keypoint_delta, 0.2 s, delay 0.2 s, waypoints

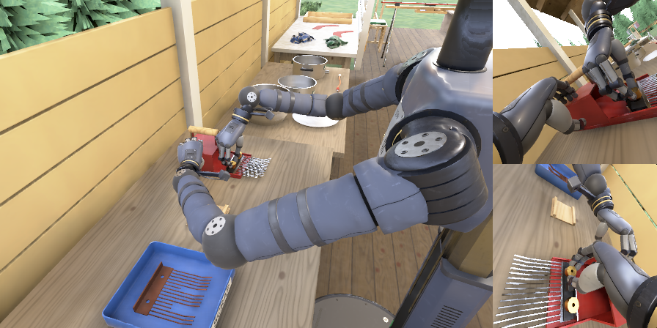R -49 587 857, -1 100 -2, -66 -2 -75, 18, tips 14 31 124, 23 64 125, 6 63 125, -9 40 62, -20 39 56. L -159 561 845, -5 69 72, 4 72 -69, 48, tips 15 -15 124, 21 -78 125, 4 -78 125, -13 -79 122, -28 -81 110. Base. Camera 628, 0 57 82, 100 0 0

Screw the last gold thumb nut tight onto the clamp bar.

R500502499494500474498500530t502509497i499495499m500495499r499500496l500500497 L498513502502495503502519484t500500500i500501501m500521495r500500500l500500500 B500500500
